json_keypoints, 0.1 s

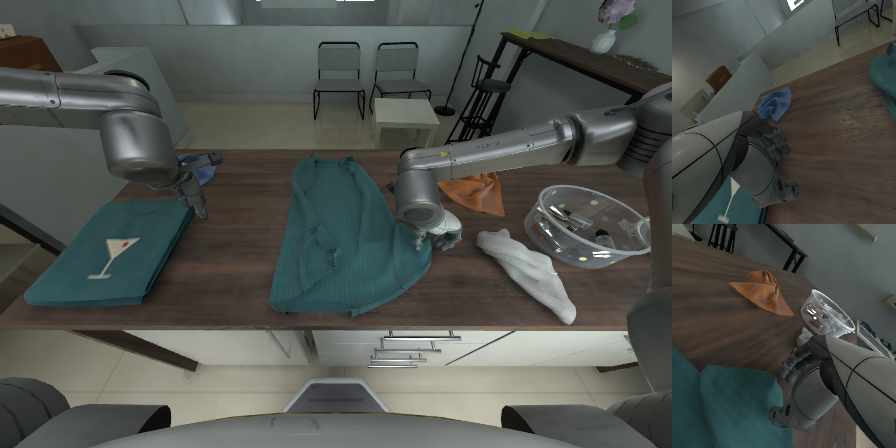R 489 -245 895, 0 0 -100, 32 -95 0, 43, tips 14 21 134, 25 80 135, 7 80 135, -11 81 132. L 515 322 1004, 0 0 -100, -82 -57 0, 40, tips 14 -23 134, 25 -79 135, 6 -78 135, -11 -79 131. Base. Head 0 49. Camera 134 1 1377, 66 0 -75, 0 -100 0
{"right": {"points": [489.1, -244.7, 1015.2, 479.0, -214.8, 895.2, 499.1, -275.0, 895.2], "thumb": [13.7, 20.8, 134.0], "index": [24.7, 80.4, 135.5], "middle": [6.5, 80.5, 135.5], "ring": [-11.3, 81.2, 131.5]}, "left": {"points": [514.9, 321.4, 1123.7, 490.5, 304.9, 1003.6, 539.4, 338.7, 1003.8], "thumb": [14.0, -22.7, 134.0], "index": [24.8, -78.5, 135.4], "middle": [6.3, -78.4, 135.2], "ring": [-11.2, -79.2, 131.0]}, "base": [0.0, 0.0, 0.000], "head": [0.001, 0.849]}

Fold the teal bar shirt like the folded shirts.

{"right": {"points": [488.3, -245.4, 1002.4, 478.0, -215.5, 882.4, 498.2, -275.7, 882.5], "thumb": [14.0, 20.6, 134.0], "middle": [6.5, 80.5, 135.4], "ring": [-11.2, 81.2, 131.5]}, "left": {"points": [514.9, 321.4, 1123.7, 490.4, 304.7, 1003.6, 539.5, 338.7, 1003.8], "thumb": [13.8, -22.6, 134.0], "index": [24.8, -79.0, 135.4]}, "head": [0.002, 0.849]}
